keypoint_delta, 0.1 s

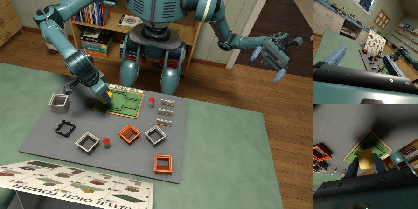R -144 620 534, 24 94 23, -70 1 71, 43. L 462 463 590, -59 7 -81, -77 -36 53, 110. Base. Camera 1520, 8 77 63, 99 -10 0

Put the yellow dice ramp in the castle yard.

R524502520497500479529500488 L500500500 B500500500
